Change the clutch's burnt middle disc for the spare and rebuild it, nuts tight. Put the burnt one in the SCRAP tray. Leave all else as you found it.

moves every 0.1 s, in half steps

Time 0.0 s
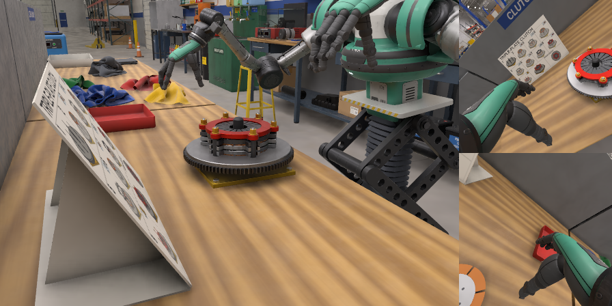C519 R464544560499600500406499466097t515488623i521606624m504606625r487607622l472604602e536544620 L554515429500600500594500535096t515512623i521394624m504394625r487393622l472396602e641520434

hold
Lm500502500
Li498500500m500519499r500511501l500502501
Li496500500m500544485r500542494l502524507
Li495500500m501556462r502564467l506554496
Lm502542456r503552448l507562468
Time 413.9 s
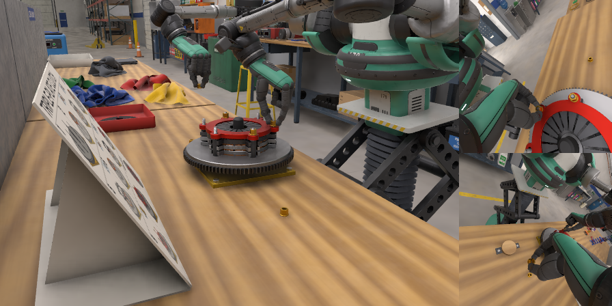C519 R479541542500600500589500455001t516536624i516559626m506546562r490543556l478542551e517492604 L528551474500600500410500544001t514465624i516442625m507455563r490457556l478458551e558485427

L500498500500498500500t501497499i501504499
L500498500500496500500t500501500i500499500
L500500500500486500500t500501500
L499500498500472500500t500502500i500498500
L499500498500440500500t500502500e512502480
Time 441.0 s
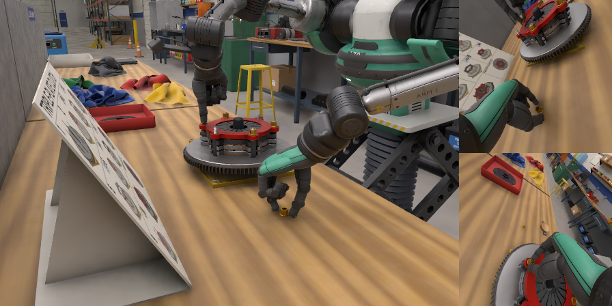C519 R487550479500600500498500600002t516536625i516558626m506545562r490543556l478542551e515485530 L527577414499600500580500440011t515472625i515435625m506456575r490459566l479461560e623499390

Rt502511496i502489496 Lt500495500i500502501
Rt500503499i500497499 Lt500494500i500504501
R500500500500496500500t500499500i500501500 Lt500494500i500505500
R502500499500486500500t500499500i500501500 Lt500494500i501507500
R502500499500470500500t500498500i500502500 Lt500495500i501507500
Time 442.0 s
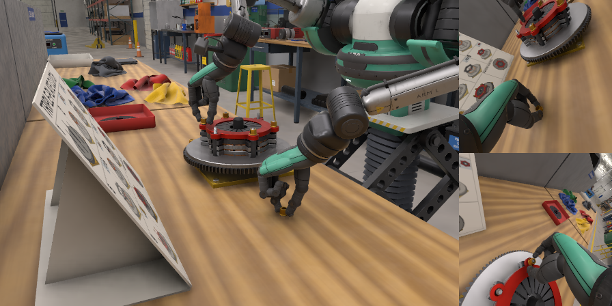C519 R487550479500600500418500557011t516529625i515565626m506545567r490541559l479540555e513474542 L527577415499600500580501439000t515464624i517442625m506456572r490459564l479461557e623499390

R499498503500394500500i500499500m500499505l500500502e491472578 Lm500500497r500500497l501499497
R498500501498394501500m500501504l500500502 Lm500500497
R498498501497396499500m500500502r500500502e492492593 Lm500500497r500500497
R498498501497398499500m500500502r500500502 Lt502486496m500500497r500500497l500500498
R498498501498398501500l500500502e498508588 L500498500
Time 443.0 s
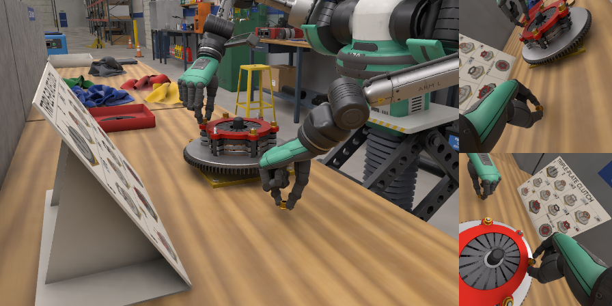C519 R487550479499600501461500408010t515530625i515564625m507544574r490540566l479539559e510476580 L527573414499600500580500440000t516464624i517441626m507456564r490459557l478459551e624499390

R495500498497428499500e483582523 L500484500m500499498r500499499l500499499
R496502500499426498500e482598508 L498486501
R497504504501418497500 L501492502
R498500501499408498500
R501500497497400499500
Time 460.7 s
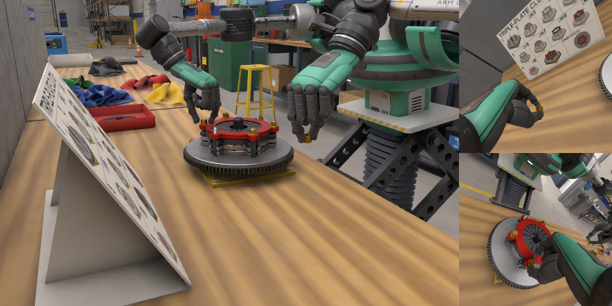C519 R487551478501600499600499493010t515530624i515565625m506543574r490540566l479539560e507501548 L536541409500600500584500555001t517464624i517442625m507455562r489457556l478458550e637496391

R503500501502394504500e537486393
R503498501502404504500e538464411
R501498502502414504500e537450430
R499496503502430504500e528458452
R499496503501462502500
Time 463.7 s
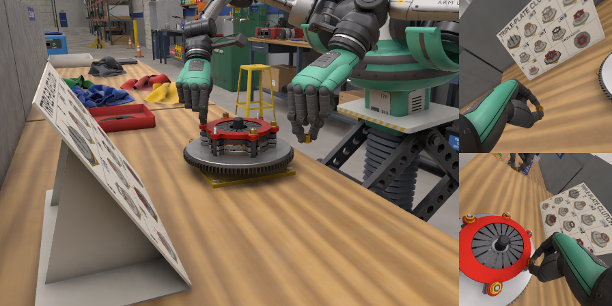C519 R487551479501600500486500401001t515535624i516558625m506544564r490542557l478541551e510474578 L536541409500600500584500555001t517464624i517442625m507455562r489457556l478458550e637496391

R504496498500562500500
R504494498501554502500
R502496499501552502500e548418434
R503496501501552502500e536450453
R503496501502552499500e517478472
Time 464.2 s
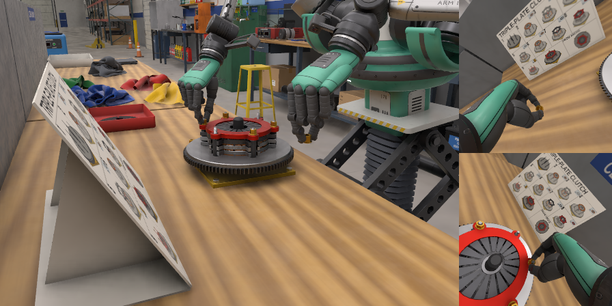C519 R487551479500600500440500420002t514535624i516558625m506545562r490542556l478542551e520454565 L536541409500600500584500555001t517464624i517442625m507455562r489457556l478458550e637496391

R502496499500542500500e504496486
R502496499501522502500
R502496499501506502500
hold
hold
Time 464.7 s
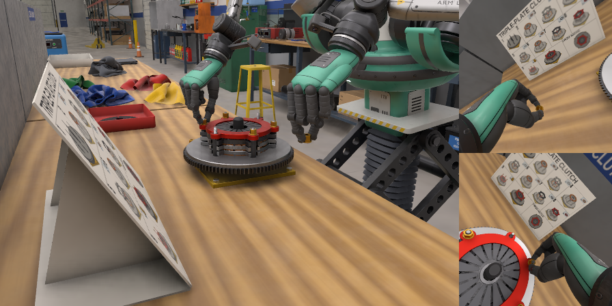C519 R487551479500600500429500429002t514535624i516558625m506545562r490542556l478542551e521453563 L536541409500600500584500555001t517464624i517442625m507455562r489457556l478458550e637497391

R502496499500508500500t505514496r499501499e496504502
R502496499500518500500e492508502
R504496498500528500500e488516502
R504496498500538500500e482524501
R502498499500546500500e478530498
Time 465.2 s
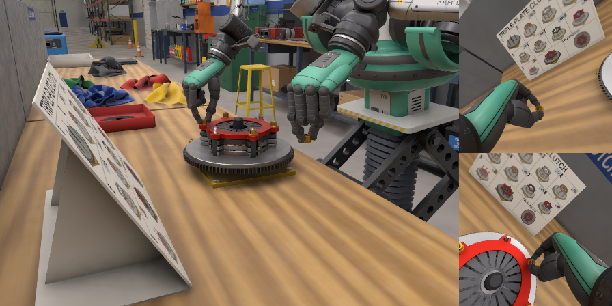C519 R487551479500600500415500448002t514535624i516558625m506545562r490543556l478542550e518457564 L535541409500600500584500555001t517464624i517442625m507455562r489457556l478458550e637496391

R502498499500550500500e478534489
R504498498503552501500e479536482
R504498498503552501500e480536477
R502498499500554500500
R502498499500554500500
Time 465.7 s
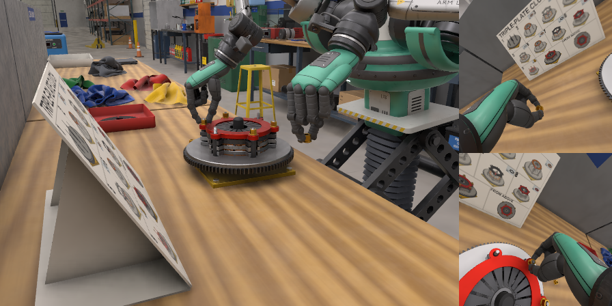C519 R487551479500600499400500493002t514535624i516558625m506545562r490543556l478542550e514465559 L535541409500600500584500555001t517464624i517442625m507455562r489457556l478458550e637496391

R504498498502552499500t505514495i502487495 Lt500487495i501515494
R502498499502552499500
R502498499502554499500
R503498501502554499500e495528462
R503498501502552499500t507514495e487542473
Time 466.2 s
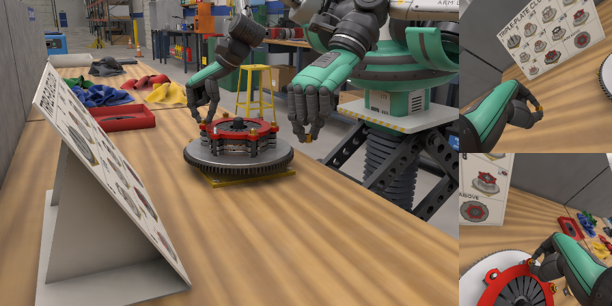C519 R487551479500600500408500540002t512535624i516558625m506545562r490543556l478542550e514468548 L536541409500600500584500555001t516465624i516442625m507455562r489457556l478458550e637496391

R503498501502552499500e490542469
R501500502500492500500e504490503
Rt509515495i502487496e506476515
hold
R500498500
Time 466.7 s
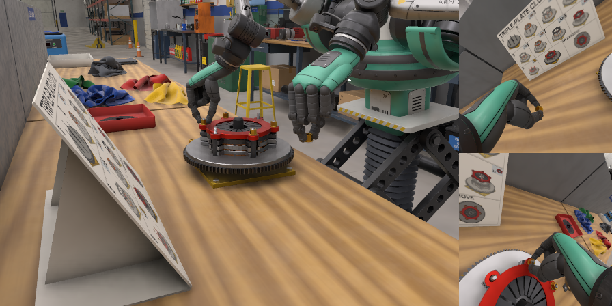C519 R487551479500600500408500540002t515535624i516559625m506545562r490543556l478542550e513470548 L536540409500600500584500555001t516465624i516442625m507455562r489457556l478458550e637496391

Rt506514495i502485494
R501498497500502500500
R501498497500508500500i502486495
R503498496500516500500e494520489
R503498496500528500500
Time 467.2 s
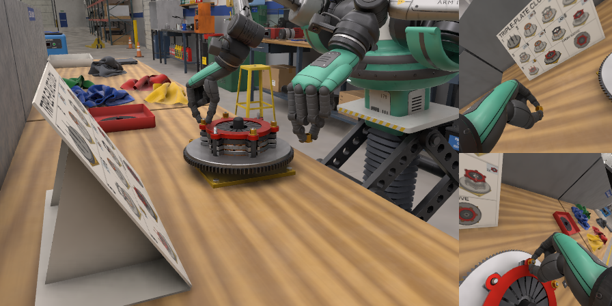C519 R487551479500600500412500547002t514535624i516559625m506545562r490543556l478542550e513471547 L536541409500600500584500555001t516465624i516442625m507455562r489457556l478458550e637496391

R502498499500540500500
R502498499502546499500
R501498497502550499500
R501498497500550500500
R500498496500550500500t508514496
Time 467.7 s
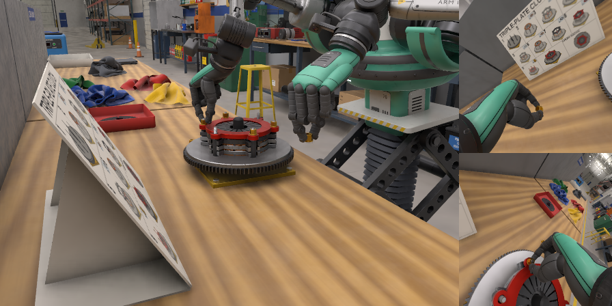C519 R487551479500600500439500579000t513536623i516558625m506545562r490543556l478542550e513477539 L536540409500600499584500555001t516465624i516442625m507455562r489457556l478458550e637496391

R498500496500550500500e509512463
R497498495500552500500
R498498496500552500500
R496500497500550500500
R499500498500550500500
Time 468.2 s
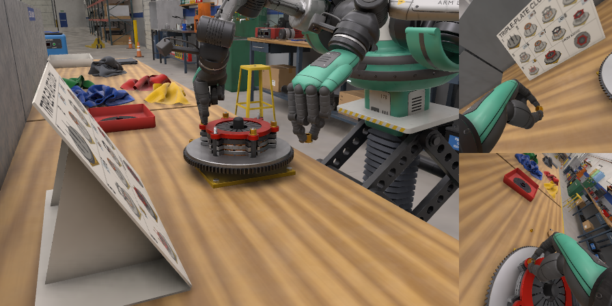C519 R487551479500600500481500598001t516536624i516559625m506545562r490543556l478542550e515481532 L536541409500600500584500555001t516465624i516442625m507455562r489457556l478458550e637496391

R502500499500548500500
R502500499502530499500
hold
R502500499500502500500
hold
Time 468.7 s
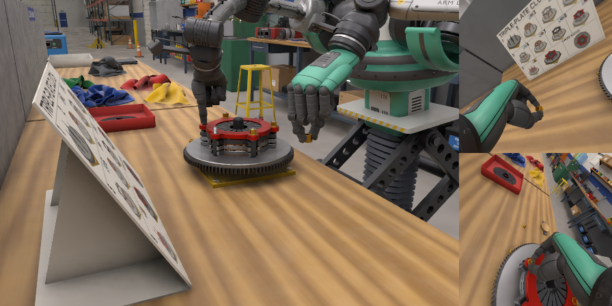C519 R487551479500600500498500600002t515536624i516559625m506545562r490543556l478542550e515485529 L536541409500600500584500555001t516465624i516442625m507455562r489457556l478458550e637496391

Rt504510496i501490496
Rt501504499i500496499
Rt500499500i500501500
Rt500499500i500501500
Rt501498500i500502500
Rt501497500i500502500
Rt500495500i499504500m500500502r500499501l500499501
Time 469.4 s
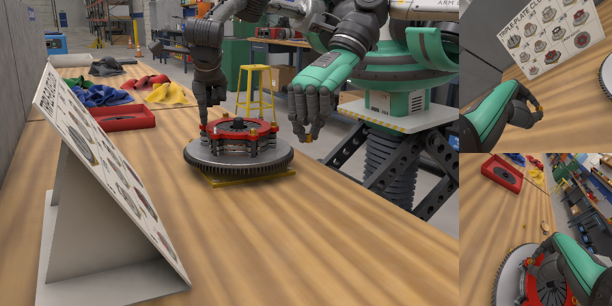C519 R487551478500600500499500600007t516533624i516562626m506545562r490543556l478542550e515485529 L536541409500600500584500555001t516465624i516442625m507455562r489457556l478458550e637497391

Rm500497504r500499502l501497503
Rt500497500m500500505r500498506l500499504
Rt500498500m500498505r500499504l501499503
Rm500500507r500499507l501500506
Rm500500505
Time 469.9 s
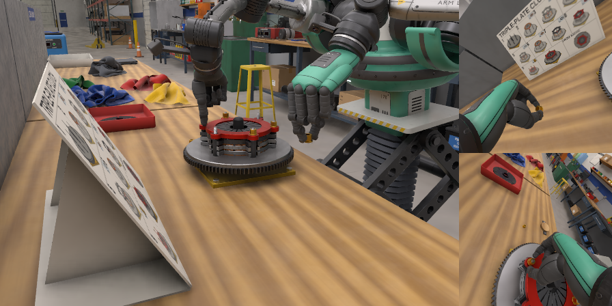C519 R487551478500600500499500600011t515528624i515566626m507542570r490541563l479539557e515485529 L536541409500600500584500555001t516465624i516442625m507455562r489457556l478458550e637497391

Rm500501504r500499504
Rr500500502
R501496502m500500502l500500501
R501480502 Lt500486496
R499464503500496500500
R495456512500476500500
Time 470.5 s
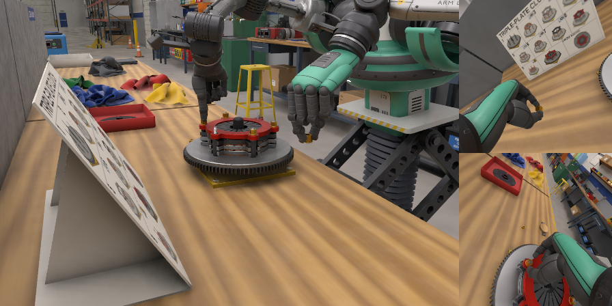C519 R487547479500600500498500600012t515528624i515566626m507543574r490541566l479539560e515483530 L536541409500600500584500555001t515465624i516442625m507455562r489457556l478458550e637497391

R493458524500452500500
R491472537498430501500
R487490543498418501500
R488498545500414500500e488460591
R488498545500412500500 L497500504500496500500
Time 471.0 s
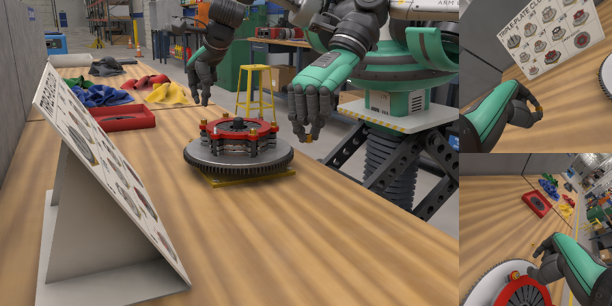C519 R484542488500600500439500579012t515528624i515566626m507543574r490541566l479539560e512472549 L536541409500600500584500555001t515465624i516442625m507455562r489457556l478458550e637497391

R488498545500412500500 L485500522499478498500
R488500545500414500500e501486614 L466500546499456498500
R487500546498414501500e508494619 L447500566499436498500
R485500547498412501500e514510625 L438500578499422498500
R485498547500412500500e521522625 L433500585499416498500
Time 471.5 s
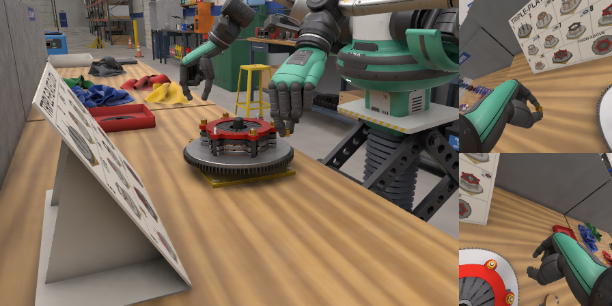C519 R481541500500600500401500510012t515528624i515566626m507543574r490541566l479539560e513469580 L526541421501600500552499585001t515465624i516442625m507455562r489457556l478458550e608485392

R487500546500412500500e529534623 L432500588497414499500e316462576
R488498545498412501500e537542617 L434500587497414499500e337456602
R488500545498414501500e541546603 L435500586499414498500e362448622
R486500544497418499500e538544582 L439498579498420501500e391454629
R485498543497422499500 L444496572499430503500e415486611
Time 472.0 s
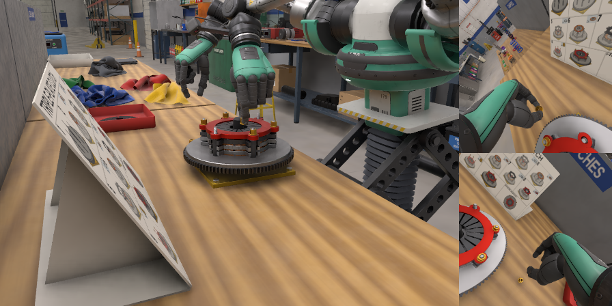C519 R478542511500600500423500436012t515528624i515566626m507543574r490541566l479539560e522480608 L509541444501600500478501597001t515465624i516442625m507455562r489457556l478458550e568474419

R486498540500424500500e522546545 L450498562499438503500e433518590
R486500537500424500500e511546528 L455500555501444502500e446530580
R490514535499428498500e502544515 L460506547501452502500
R490538531497440499500e495534503 L465512540501460502500
R494562522500458500500e493528495 L475520530500470500500
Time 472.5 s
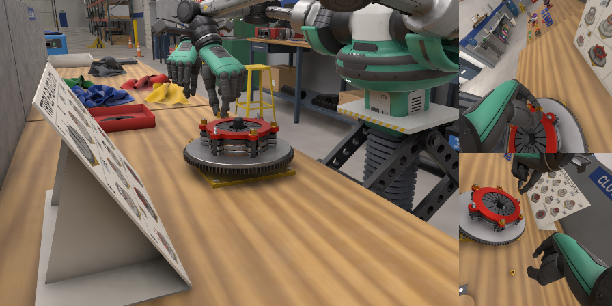C519 R475545521500600500478500402012t515528624i515566626m507543574r490541566l479539560e524490614 L497543459501600500434500575001t515465624i516442625m507455562r489457556l478458550e553481440

R497570511500478500500 L488522516500484500500
R501566502 L497518504501494502500
R503558501 L502512499
R503546501 Lt502485495i502513495
R500536500
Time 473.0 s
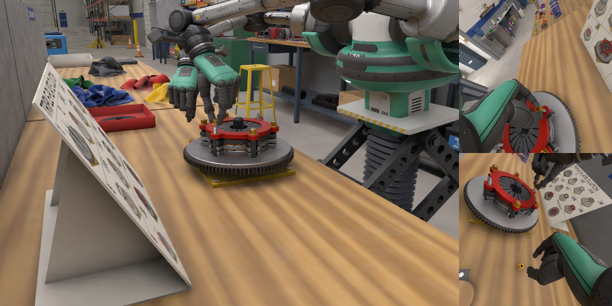C519 R475561522500600500488500401012t515528624i515566626m507543574r490541566l479539560e523495613 L496547461500600500429500570001t515465624i516442625m507455562r489457556l478458550e551484443

R500522500
R500510500
hold
hold
hold
L499500498
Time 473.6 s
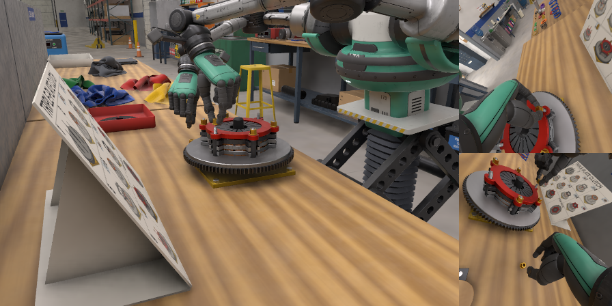C519 R474565522500600500488500401012t515528624i515566626m507543574r490541566l479539560e522496613 L495546461500600500429500570001t515465624i516442625m507455562r489457556l478458550e551484443

L496502497
L498504496500508500500
L500506500500514500500
L500508500500518500500
L500508500500520500500
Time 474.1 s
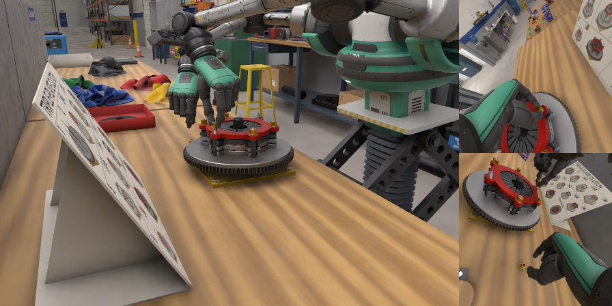C519 R474565522500600500488500401012t515528624i515566626m507543574r490541566l479539560e522496613 L495548460501600500436500577001t515465624i516442625m507455562r489457556l478458550e551484443

L502506499500520500500
L500508500500518500500e505488497
L500508500500518500500e504490498
L500508500500518500500
L502506499500512500500
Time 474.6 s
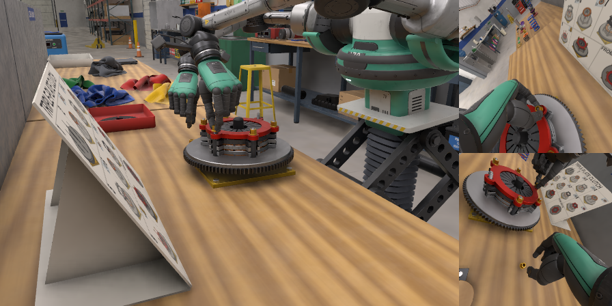C519 R474564522500600500488500401012t515528624i515566626m507543574r490541566l479539560e522496612 L495550460501600500450500587001t515464624i516442625m507455562r489457556l478458550e552483441

L500502500
hold
hold
R500522500 L500498500500508500500
R500544500 L500498500500518500500
R500552500 L500498500500534500500
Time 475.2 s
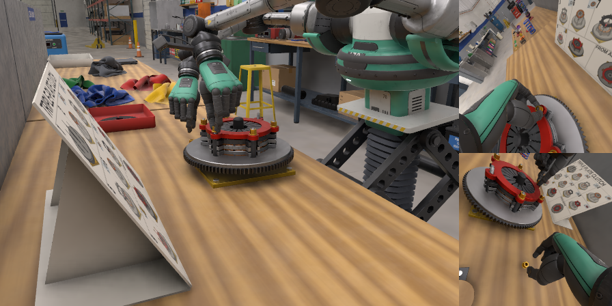C519 R474569522500600500488500401012t515528624i515566626m507543574r490541566l479539560e521497612 L495550460501600500456500590001t516464624i516442625m507455562r489457556l478458550e553482440

R501544502 L500498500500552500500
R503532501 L501498497500576500500e524468464
R500520500 L501500497500596500500
R500510500 L502500495500606500500e546462438
L502500495501606502500
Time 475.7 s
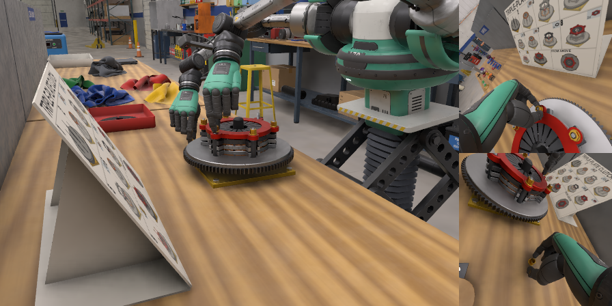C519 R474577522500600500488500401012t515528624i515566626m507543574r490541566l479539560e520499610 L495550460501600500528500596001t516465624i516442625m507455562r489457556l478458550e561474429

L502500495501604502500
L501498493500602500500e562490427
L501500493500600500500
L501500493503596501500
L501498493503588501500e556516444
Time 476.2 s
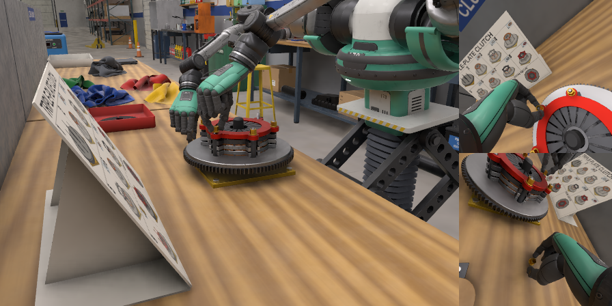C519 R474577522500600500488500401012t515528624i515566626m507543574r490541566l479539560e520499610 L495550459501600499594500535001t518465624i516442625m507455562r489457556l478458550e576473411

L501498493501582502500
L502498495501578502500
L500498496503574501500t496487495
L499498494503570501500e515522482
L499498494501568502500
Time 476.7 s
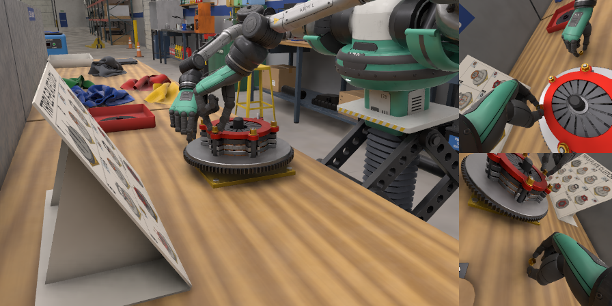C519 R474577522500600500488500401012t515528624i515566626m507543574r490541566l479539560e520499610 L495550459500600499593499464000t518463624i516440625m507455562r489457556l478458550e584478403

L497498495501568502500
L497498495502570499500
L500498496502576499500
L500500496502582499500
L499500498502588499500t497490496i503517494e454538528
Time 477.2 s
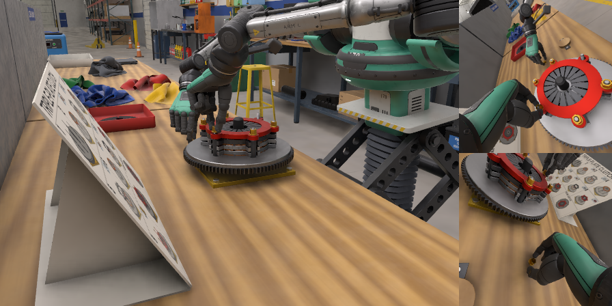C519 R474577522500600500488500401012t515528624i515566626m507543574r490541566l479539560e520499610 L495550459499600499549499413000t517462624i515439626m507455562r489457556l478458550e580492402

L500500500499592498500
L500498500499598498500
L501498502501602497500
L501500502501606497500e420510590
L502498504499608498500
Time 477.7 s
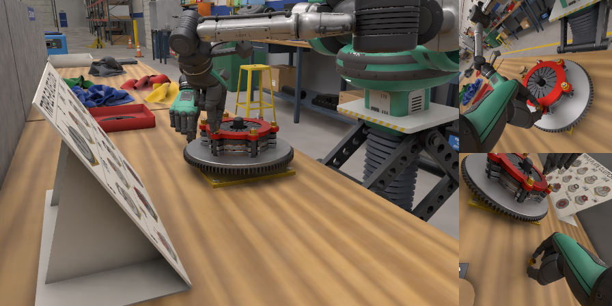C519 R474577522500600500488500401012t515528624i515566626m507543574r490541566l479539560e520500610 L495551460498600500461500408000t515463623i516440625m507455562r489457556l478458550e562498418

L502498504497608499500
L502498504496606497500e445496611
L502498504498598496500e460480602
L504498503496590497500e473464583
L503498501497570499500e486462558
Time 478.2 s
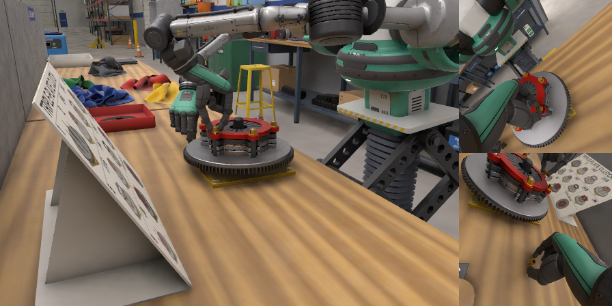C519 R474577522500600500488500401012t515528624i515566626m507543574r490541566l479539560e520499610 L495551461499600501403499475001t515464624i516442625m507455562r489457556l478458550e550494442

L502496499499536498500t501487496
hold
hold
Rt500501500i501496499 Lt501489497i502512496
Rt500504501i501493500 L502498499500496500500t500496499i500505499
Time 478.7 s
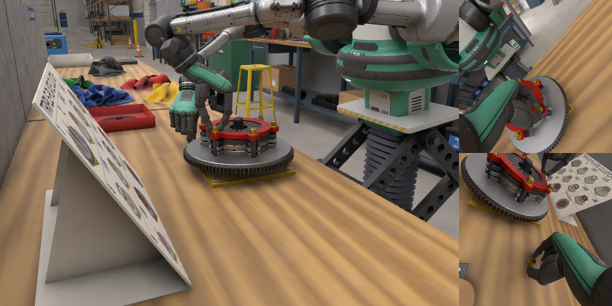C519 R474577522500600500488500401011t515528624i515565626m507543574r490541566l479539560e520499610 L495551461500600501400500491001t514465624i516442625m507455562r489457556l478458550e549492446

Rt500504500i501494500 L502498499500486500500t500501500i500499500
Rt499505500i500495500 L502500499500472500500t500501500i500499500e503512480
Rt500506500i501494500 L502500499500440500500t500502500i500498500
L501500497500410500500i500498500
Rt501503499i501496499 L500500496500394500500t501502500i500497500
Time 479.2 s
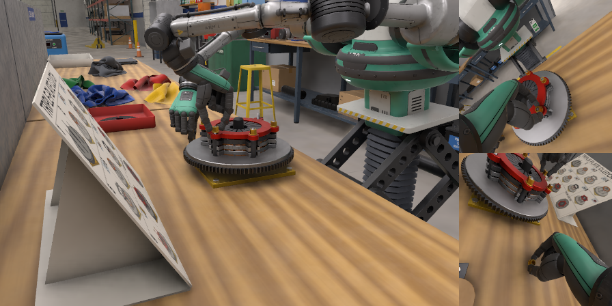C519 R474577522500600500488500401003t515533625i516558626m507543574r490541566l479539560e520499610 L495551460500600500413500451006t514468624i516439626m507455562r489457556l478458550e552494437

Rt501508497i501491496m500500498r500500498l500500498 L501500497503392501500e552488396
Rt501514495i502487494m500500497r500500497 L501498497503392501500
Rt501514495i502487495m500500497l501500497 L501496497503392501500e574476402
Rt501515495i502486495m500500497r500500497 L501496497503392501500
Rt502515495m500500497r500500497l501501498 L501498497503394501500i500501499e577468428
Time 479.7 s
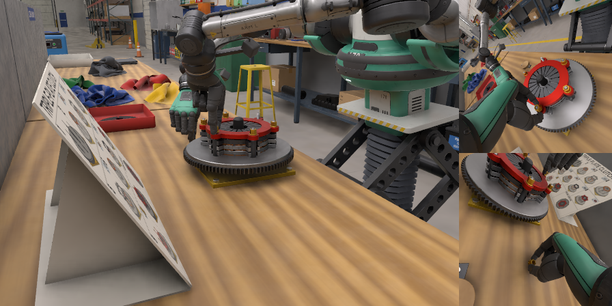C519 R474577522500600500488500401001t515534624i516557625m507543571r490540563l479539557e520499610 L495551459500600499493499400009t515469624i516436626m507455562r489457556l478458550e568489413

Rm500500497l501501498 L501498497504396503500
R500498500m500500497r500500497l500500498e500498500 L501498497504398503500i500503499e563442465
R500492500m500500497l500500498e499492498 L501498497501402502500
R500484500 L502496499501408502500
R500484500m500500497r500501497l500501498 L502498499501428502500i500503500
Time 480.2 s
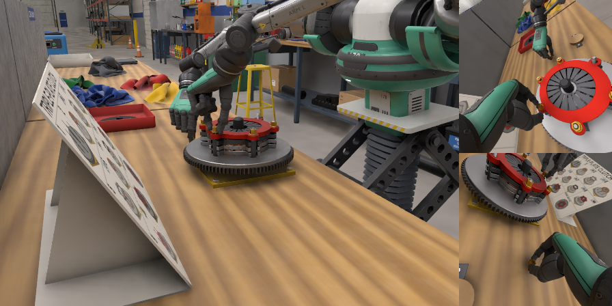C519 R474575522500600500488500401001t515534624i516557625m507543566r490540559l479540554e520498611 L495551459500600499574499433008t515469624i515436625m507455562r489457556l478458550e582472407

R500490500 L502498499501448502500
R500492500 L501498497500458500500i500503500
R500490500m500501498r500501499l500501498 L501498497500460500500i500502499e494436560
R500490500 L503500501500458500500i500500499e495460544
R502490499 L504500503499456498500i500499500m500500501r500500501l500501501
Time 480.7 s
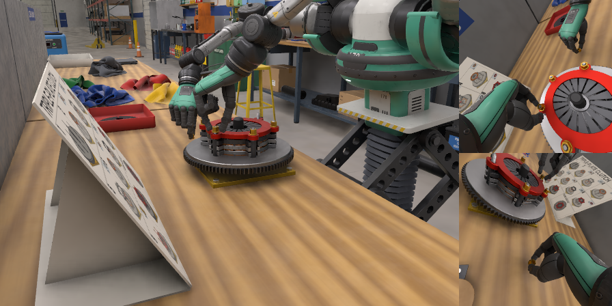C519 R474573522500600500488500401002t515534624i516557625m507544563r490542557l478542551e521498611 L495551459500600500595500470007t515469624i515439625m507455562r489457556l478458550e581455420

R502490499r500501499 L503498501501454497500e493480529
R500490500 L501500502500452500500l500500501e493494513
R500492500 L499502503500440500500e486516496
L497502504499420498500m500500502r500501501l501500501e473538485
L499500503499406498500t500501500i500499500r500502503l501502502e459558484
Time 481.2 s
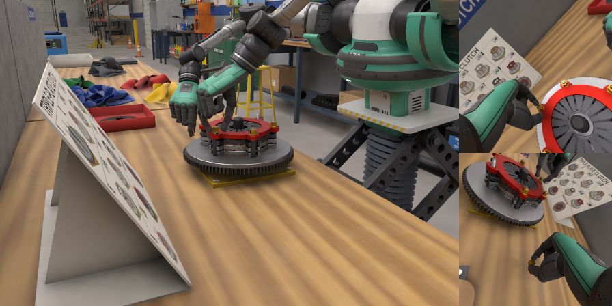C519 R475571522500600500488500401002t515534624i516557625m507545563r490543556l478542550e521497611 L495551459501600500597500523008t515469624i516437625m507455563r490457557l478458552e577456422

L499498503500398500500m500501507r500500504l500501502e446560502
L499500503500394500500m500501504r500500504l501502505
L498500505499394498500m500502505r500500504e435542552
L499500507498394496500m500501504l501500503e436562545
L501502506499392498500r500500502l500500502
